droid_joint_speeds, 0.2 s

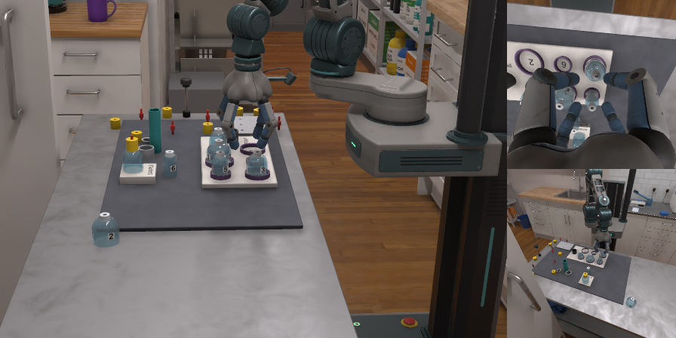R joints 31 -69 4 133 0 43 -11, 420 86 118, 0 0 -100, 65 76 1, 63, tips 0 -41 157, 41 0 158, 0 41 158, -41 0 157. Torso joints 592. Camera 539 1809 743, -7 -92 -38, -100 7 2

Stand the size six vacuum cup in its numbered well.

[0.26, 0.24, 0.59, -0.86, 0.00, 0.27, -0.50, 0.67, 0.000, 0.025, -0.005, -0.050, 0.000, -0.015, 0.000, -0.052, -0.010, 0.041, 0.000, -0.010, -0.002]
